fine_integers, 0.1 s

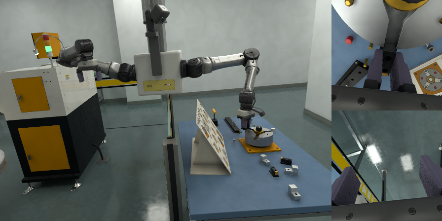R 364 -325 463, 0 0 -100, 0 -100 0, 94. L 194 530 99, -1 0 -100, 62 -79 0, 16. Base. Camera 1501 273 628, -94 -16 -30, -14 99 -9
36416,-32464,46320,31414,6,-5,9400,19411,53037,9852,29681,10222,-123,1590,0,0,0

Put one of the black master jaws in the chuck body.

36435,-32452,46322,31415,6,-2,9400,19864,53404,9852,29684,10222,-118,29,0,-5,0
